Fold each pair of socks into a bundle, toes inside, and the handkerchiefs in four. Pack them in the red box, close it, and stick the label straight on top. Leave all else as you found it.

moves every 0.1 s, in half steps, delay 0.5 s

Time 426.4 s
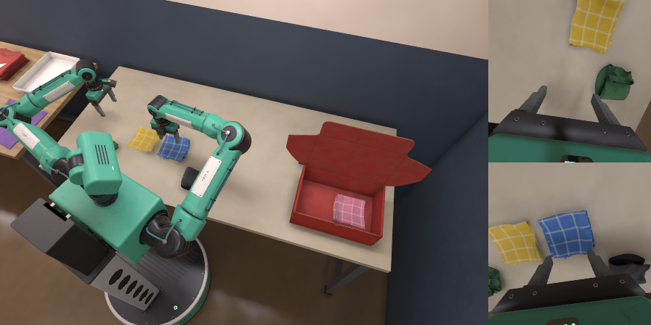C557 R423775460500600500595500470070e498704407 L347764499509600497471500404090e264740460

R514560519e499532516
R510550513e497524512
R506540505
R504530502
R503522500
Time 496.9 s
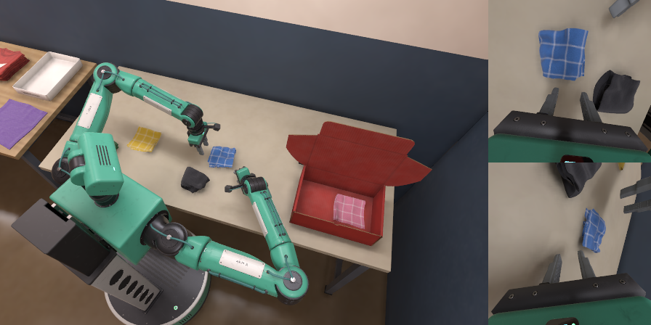C557 R500789420467571563467429563033e542744296 L462777449513599496471500404044e370707487

R482506539
R485502534
R486500528
R485500524
R487500522 L497500500
R488498521
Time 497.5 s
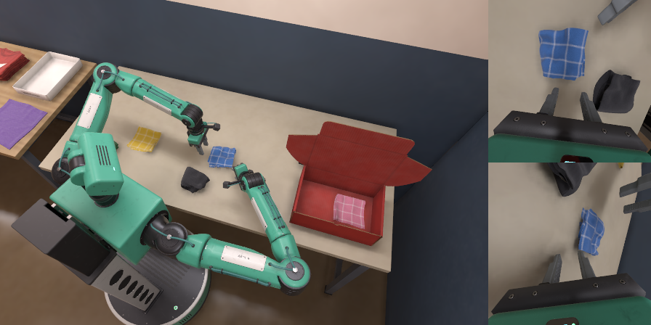C557 R498791426467571563467429563033e545743304 L462777449513599496471500404044e370707487

R489498518
R488498517e503492528
R488498514e502492526
R491498512e501496522
R493498508
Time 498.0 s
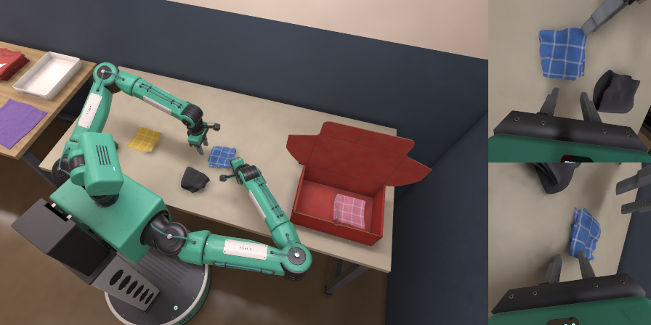C557 R494791434467571563467429563033e547742314 L462777449513599496471500404044e370707487

R494498505
L497498500
hold
hold
hold
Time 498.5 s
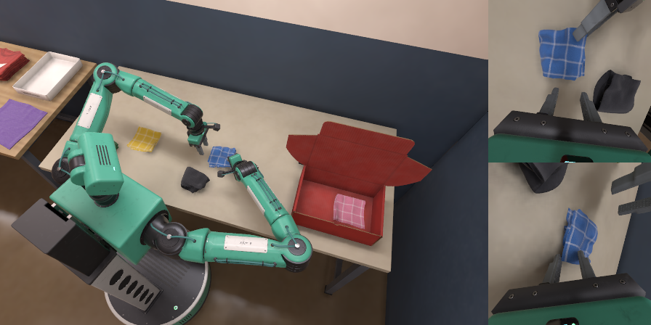C557 R492792439467571563467429563033e548741320 L462777449513599496471500404044e370707487

hold
R497496500
hold
R496498501
hold
R497498500
R499498498500500500491
R499500496
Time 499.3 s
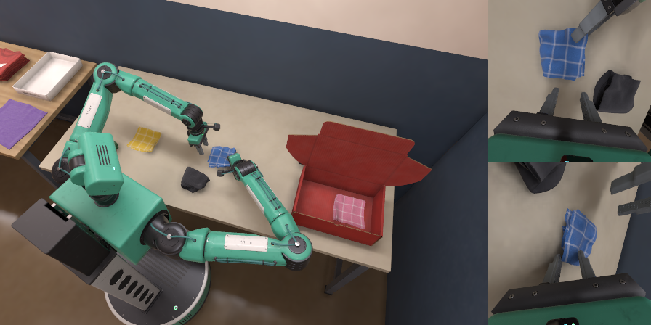C557 R492792439467571563467429562033e548740321 L462777449513599496471500404044e370707487

R499502496500500500490
R499502496
R499502496500500500493
R499502496
R501502494500500500495
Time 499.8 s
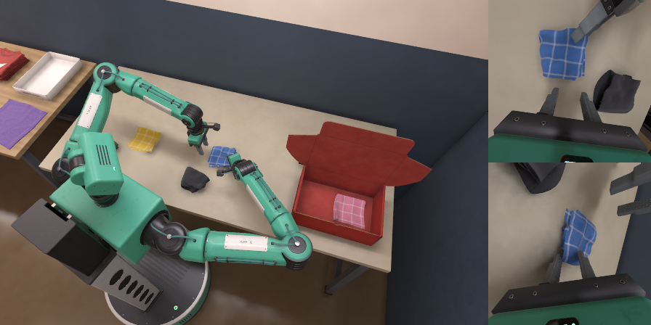C557 R491791439467571563467429562027e548740321 L462777449513599496471500404044e370707487

R501504494500500500495
R499504496
hold
hold
hold
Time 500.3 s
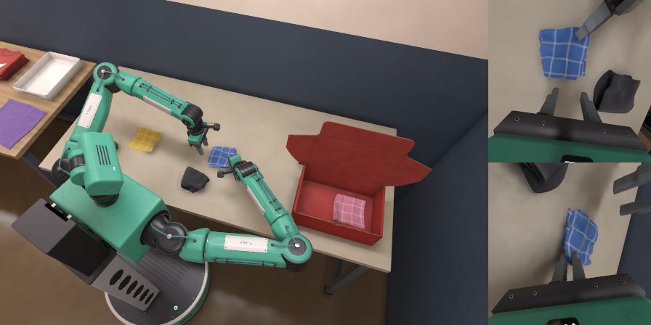C557 R492792438467571563467429562010e548741320 L462777449513599496471500404044e370707487

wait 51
R500476500492504496500 L488488504498500494503
R502454503483510490500 L480478510496500488506
R503444508479512488500 L475474514495500484500
R504448509477512490500 L477476512495500484500
R506452511478512491500e496454551 L481480512496500485500
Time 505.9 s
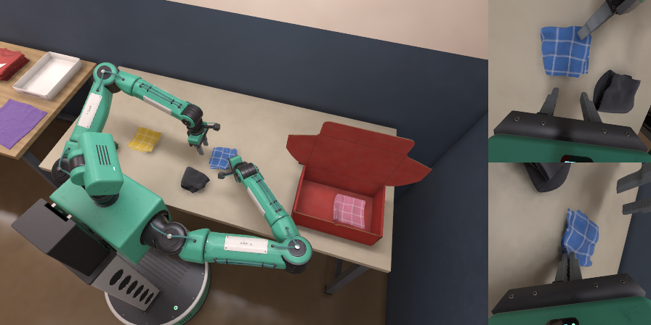C557 R492793438467571563467429562002e547741319 L462777449513599496471500404044e370707487

R505456514478514494500e494452552 L487484512495500486503
R505460516478518494500 L487486512495500486500
R502460519477518492500 L486488515495500486500
R502460519477516492500 L486488515495500486500
R502460519478516494500 L488488514496500485500
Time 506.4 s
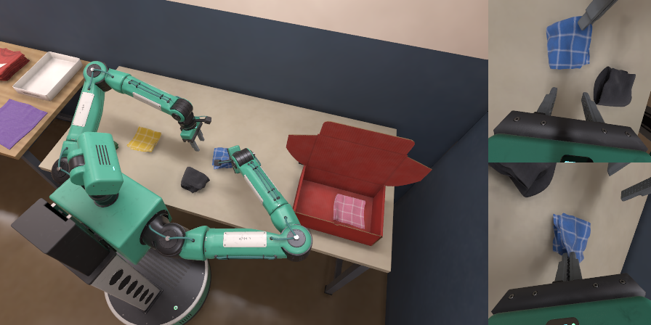C557 R494782439478582553469443576002e548734326 L457772452525597493471500404050e359708490

R503458520478516494500 L489488516498500487500
R503456520478518494500 L491486514496500488504
R504452522479520496500e473454558 L489486516495500486500e462516503
R505450524480522497500e471456554 L489486518495500484500e458518504
R505446526482522499500e470460553 L489484518495500484500e458522504
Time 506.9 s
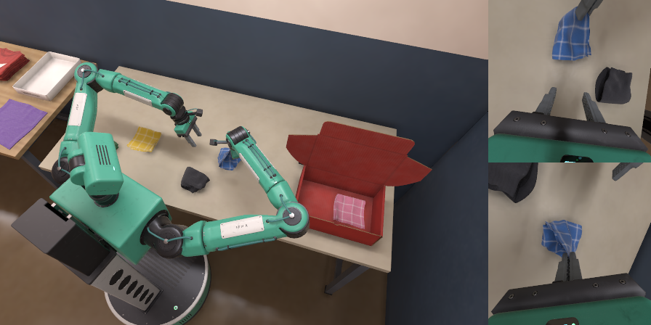C557 R496771444490593537479462590002e545722340 L454768456537592488470500404053e348712492

R505446526482522499500e468464554 L492484519495500484503e461524504
R506444521482522499500e469466548 L495482516495500484500
R504442512483522500500e468466541 L497482512495500484500
R501442504487520500500 L499480508495500486500
R500440500493518500500 L502478509496500488500
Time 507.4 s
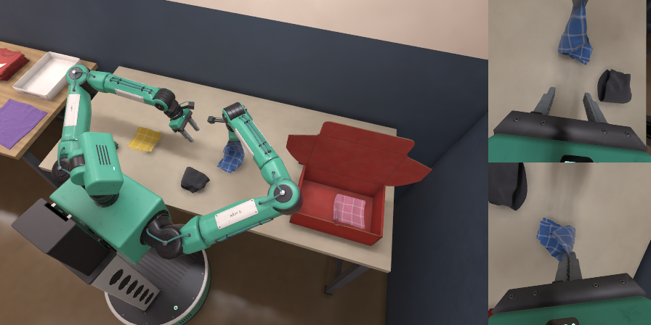C557 R497759451499598519496481598002e539710355 L452765461549586485470500404057e337716494

R500438497496516501500 L502476509497500490500
R500438497496514501500 L502476506497500490500
R499436498496514501500e477470512 L502474503497500490500
R499440498496514501500e476470511 L502476503497500490500
R499462498 L500484500
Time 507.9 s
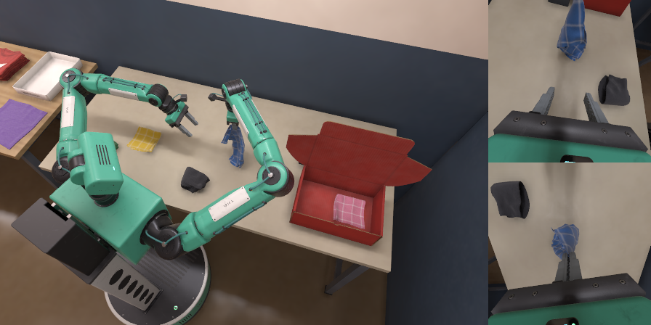C557 R498744455501600504516496599002e531701365 L451760465560578481470500405060e328722494

R499488498 L499494498
R502498499500502500500
hold
hold
hold
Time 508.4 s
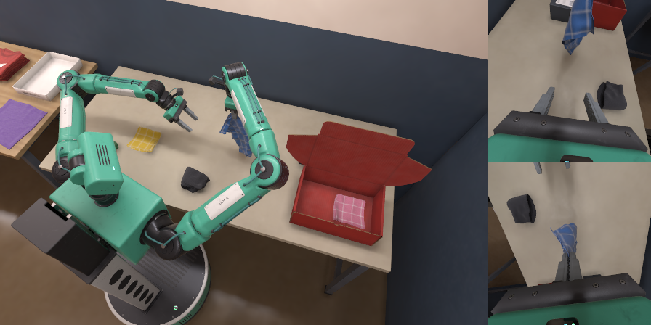C557 R498727455500600500529500596002e525693367 L452755467567571479470500405060e324724494

hold
L500498497
R501500494
hold
R500498497
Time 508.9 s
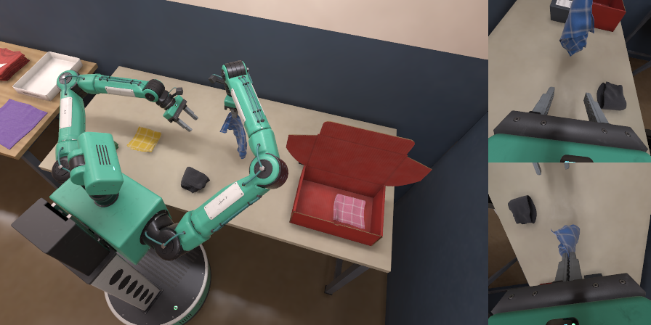C557 R499727455500600500530500595002e525693368 L452754467567571479470500405060e324724494

hold
hold
hold
hold
hold
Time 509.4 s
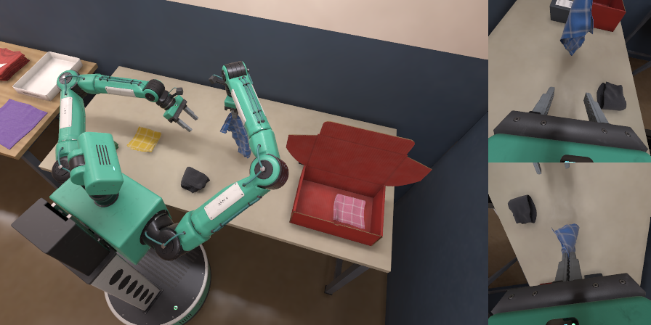C557 R499727454500600500530500595002e525693367 L452754467567571479470500405060e324724494

hold
hold
hold
hold
hold
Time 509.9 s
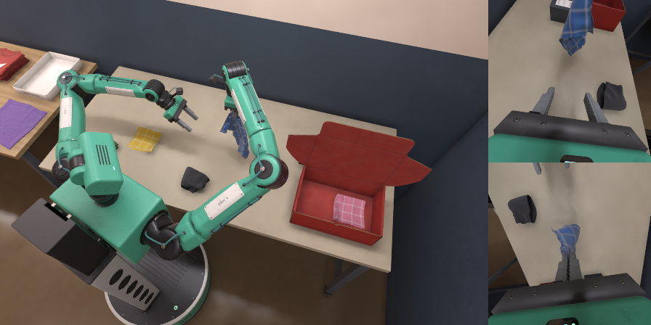C557 R499727455500600500530500595002e525693367 L452754467567571479470500405060e324724494

hold
hold
hold
hold
hold
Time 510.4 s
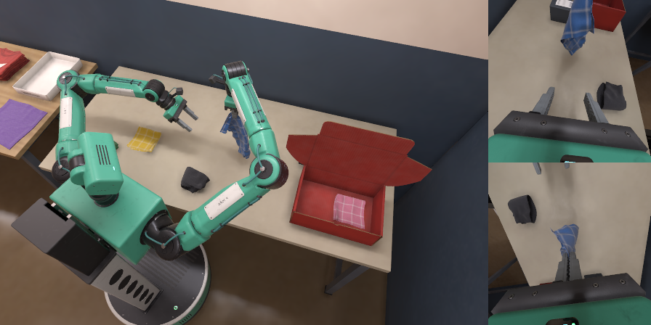C557 R499727455500600500530500595002e525693367 L452754467567571479470500405060e324724494

hold
hold
hold
hold
hold
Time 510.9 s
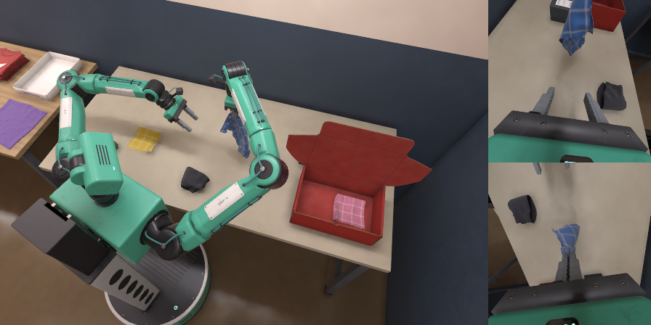C557 R499727455500600500530500595002e525693367 L452754467567571479470500405060e324724494

hold
hold
hold
hold
R479498476500488500500
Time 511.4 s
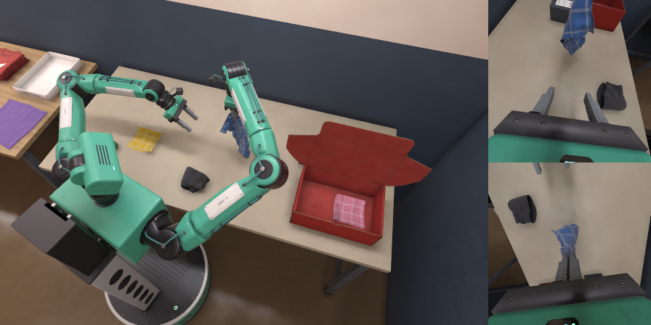C557 R499727455500600500530500595002e525693367 L452754467567571479470500405060e324724494

R462500453500478500500
R457500442502474499500e513500470 L499498496
R458500444500474500500e511498472
R460502447500474500500e510502477
R463506448500474500500e510506477
R464508445500474500500e512508476
R464512439498474501500e514508475
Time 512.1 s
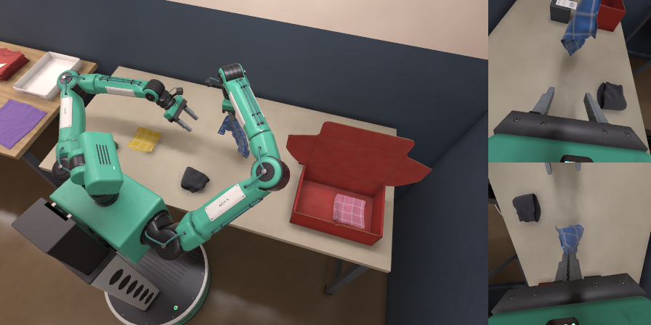C557 R495728450500600500522500598002e526693365 L452754467567571479470500405060e324724494

R463518438498474501500e515510476
R467522442500474500500e514514479
R474526455500474500500e514516485
R483526468498476501500e511516492
R493524488
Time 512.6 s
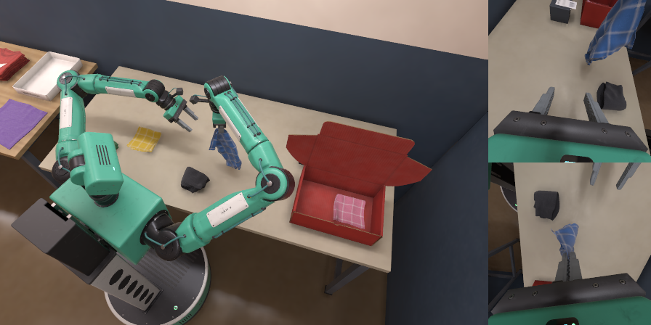C557 R484729436500600501498499600002e530694356 L452754467567571479470500405060e324724494

R502524503497502500500
R508526514496508498500
R513526520497510500500
R515526524497510500500
R515524524497510500500
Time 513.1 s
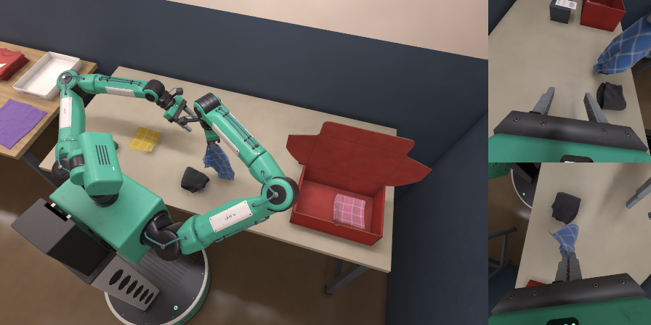C557 R477736423500600500474500596002e533697351 L452754467567571479470500405060e324724494

R514524525497510500500
R514522525496510498500e496504521
R514522525494512499500e494502522
R515520526496512501500 L499498498499500498500
R516520528497512500500
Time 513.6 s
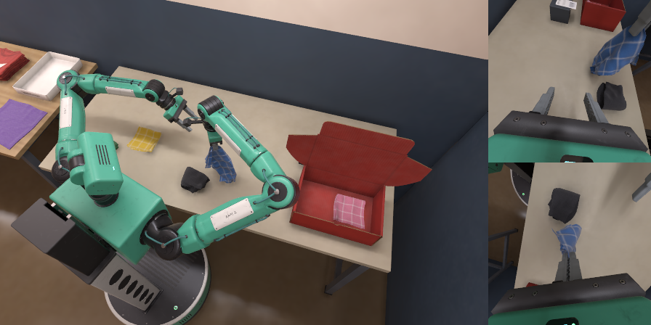C557 R480743427500600497479503598002e534700354 L452754467567571479470500405060e324724494

R516522528496512498500
R513522528496512498500
R513520528496510498500
R514520525496512501500
R514522522496512501500
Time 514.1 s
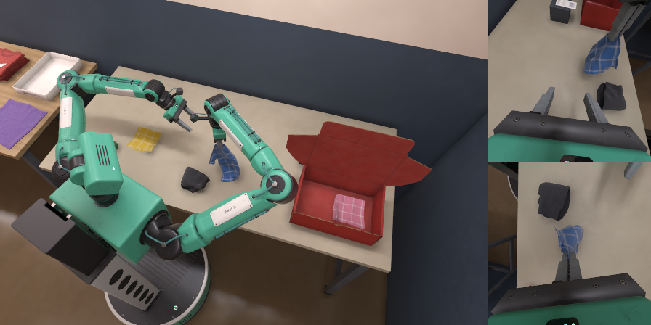C557 R484749434500600493489507599002e533701360 L452754467568571479470500405060e324724494

R514522522496512501500e492506523
R512520523496514501500
R512520523494514499500
R512522523494512499500
R514522522496512501500
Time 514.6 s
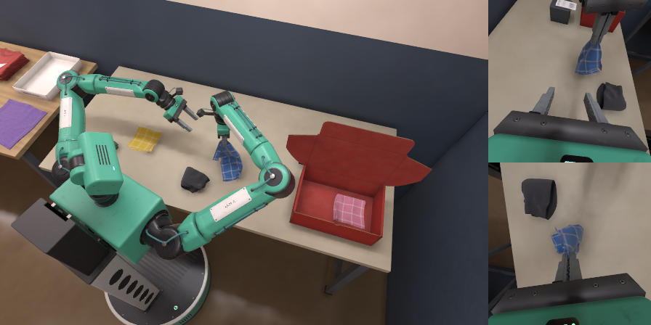C557 R488756442500599489500511599002e532704366 L452754467568571479470500405060e324724494

R514520522496512501500
R514520522496512501500
R511520522496514501500
R513522520496514501500
R513522520496514501500
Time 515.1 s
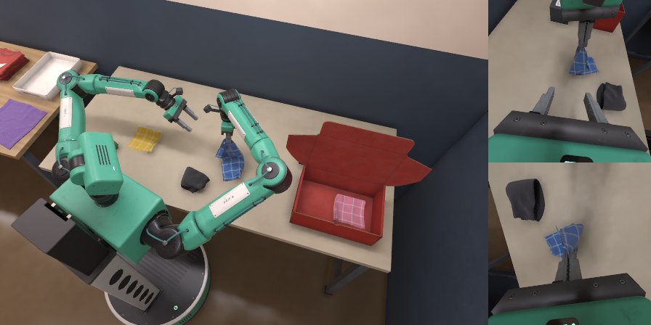C557 R492762449498599484512517598002e530706372 L452754467568571479470500405060e324724494

R514522522494514502500e489512528
R511522522494514502500
R511520522496514501500
R513522520496514501500
R513522520494514502500
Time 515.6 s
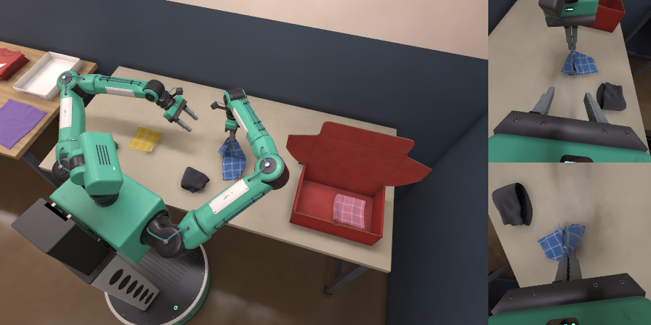C557 R496768455494598479524521595002e529711378 L452754467568571479470500405060e324724494

R510520520496512501500
R506512511498508501500
R501502502500502500500
hold
hold
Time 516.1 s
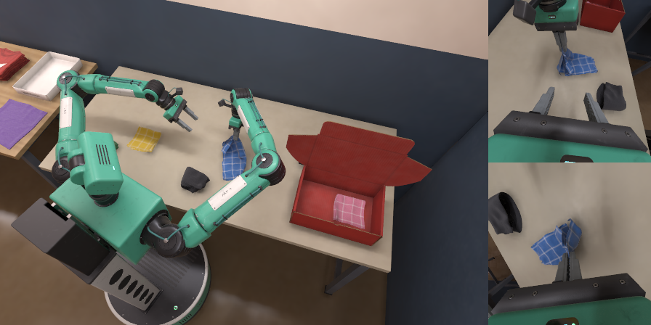C557 R499774461490596475536527589002e527714385 L452754467568571479470500405060e324724494

hold
hold
R500500500500502500500
R505508506498506501500
R511516514497510502500
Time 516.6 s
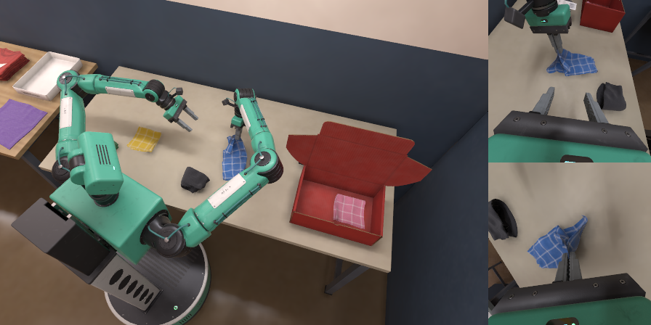C557 R501777464488596474541529587002e526717388 L452754467568571479470500405060e324724494

R513520518495514504500
R512520519495514504500
R510520517494514502500
R510520517494514502500e483520528
R510518517497514502500e485518526
R510518517497514502500e485520524
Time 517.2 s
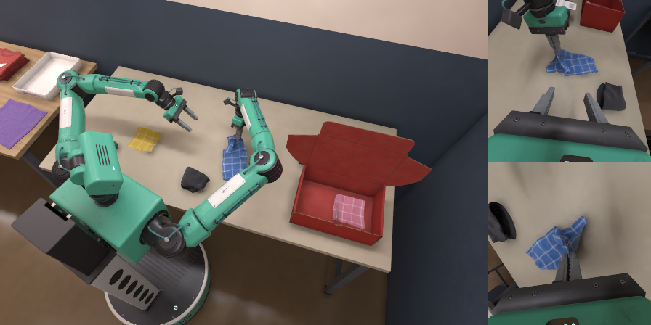C557 R502779466486595473544531584002e525719389 L452754467568570479470500405060e324724494

R510520517497512502500
R512520519497508502500
R509520518497506502500
R508520517497508502500
R508518517497508502500
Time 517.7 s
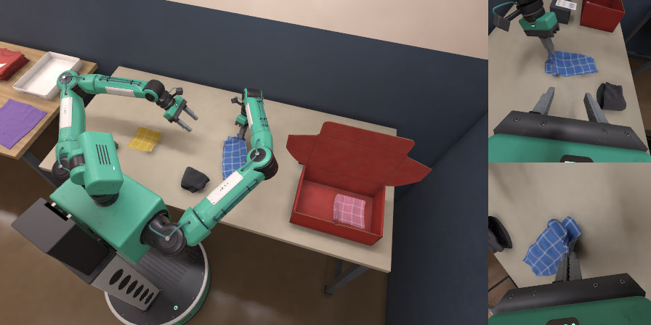C557 R505785472479593471554536576002e522724395 L452754467568571479470500405060e324724494

R509518516497508502500
R506510508
hold
hold
hold
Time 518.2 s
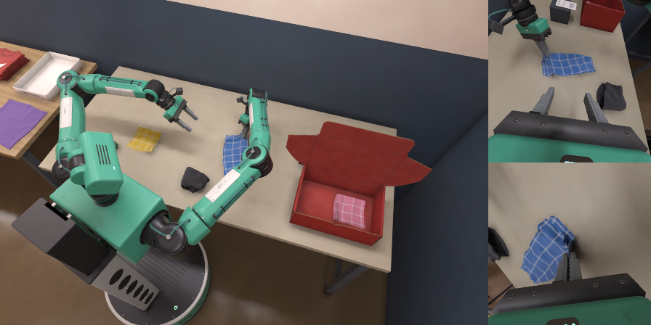C557 R508791477474592469559540570002e518730401 L452754467568571479470500405060e324724494

R499498498500500500506
hold
hold
hold
R500498497500500500507
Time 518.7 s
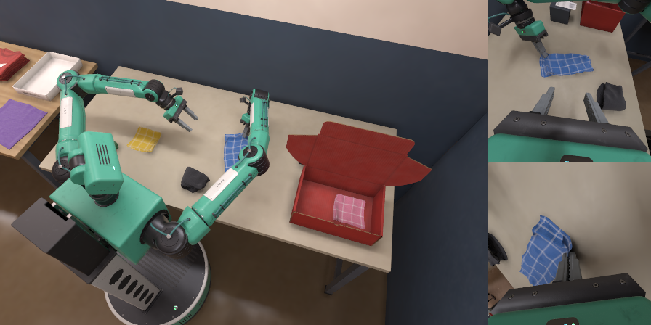C557 R510793479472591469561542567002e516733404 L452754467568570479470500405060e324724494

R500496497
R500496500500500500508
R500494500
R503494500
R509494508503500498500
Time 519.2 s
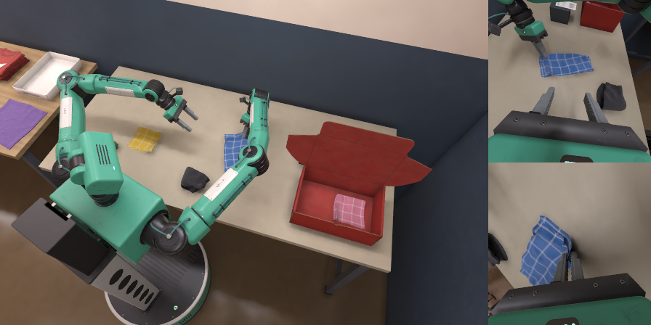C557 R510793480472591469561542567014e515733404 L452754467568570479470500405060e324724494

R516494518505500496500
R526494528505500496500
R531494534505500496500
R518496521
R505498504
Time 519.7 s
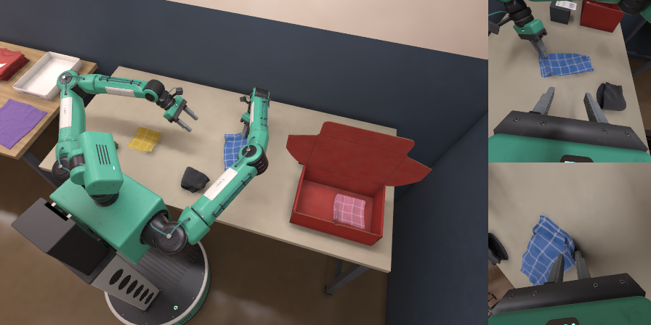C557 R510792480472591469561542567022e515733405 L452754467568570479470500405060e324724494

R502498496502500499500
hold
R498492494502498499506 L500500497501500502500
R498464487506490495500e518466481 L505508494505500514500
R500436477513482490506e538436457 L513516488508500524500
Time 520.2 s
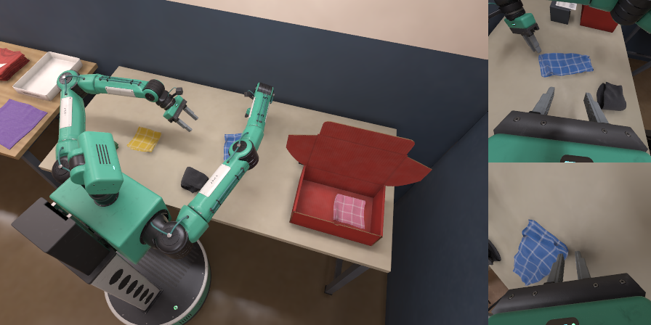C557 R516791488474592472562538568022e506736412 L452754467568570479470500405060e324724494

R499426466517478490500e546428445 L518520481509500528500
R496434461516478491506 L520522483510500530500
R492448459516478491500 L521522484510500530500
R490462453516476491507 L522522483510498530500e579462488
R486472445514474492500 L523520480508494527500e575464486
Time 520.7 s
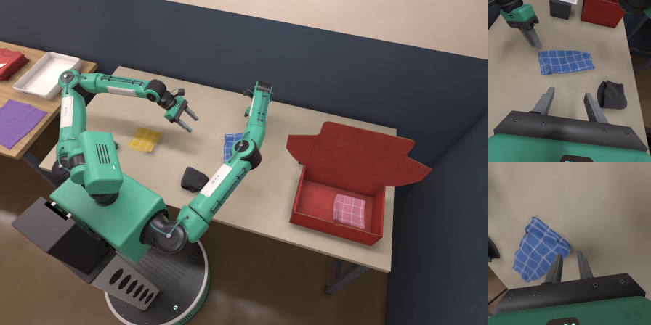C557 R516786486479594474560534573034e509733410 L452756467563575480470500405060e326723494

R483480438515474494506 L526520478504490522500e572474486
R479486428515474496500 L529520478503488520500
R474490419515472496507e542484416 L532522476503488520500
R472492409514472495500e538486411 L535522474504490519500
R472492409512476496500e535494414 L532520476503490518500
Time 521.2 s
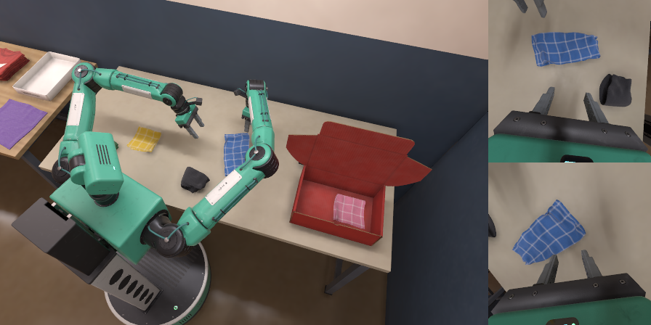C557 R514773475492599485544517588047e522716392 L458762462540591487471500404060e345713493

R481494442509486498500e520500447 L518510484501494512500
R492498479503494500500
R494500499 L497500502
hold
hold
